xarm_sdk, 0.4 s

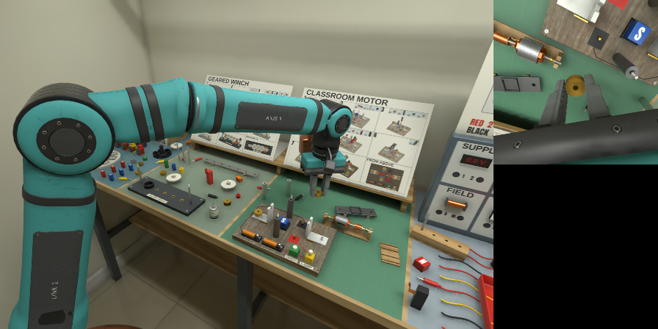R 548 -542 112, 1 0 -100, -37 93 -1, 23. Camera -124 -495 558, 85 21 -49, 25 -97 1
arm.set_servo_cartesian([548.2, -541.8, 112.4, -179.6, 0.2, -158.6])
arm.set_gripper_position(179)

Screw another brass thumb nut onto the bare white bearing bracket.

arm.set_servo_cartesian([498.9, -554.0, 113.6, -180.0, 0.4, -119.3])
arm.set_gripper_position(4)
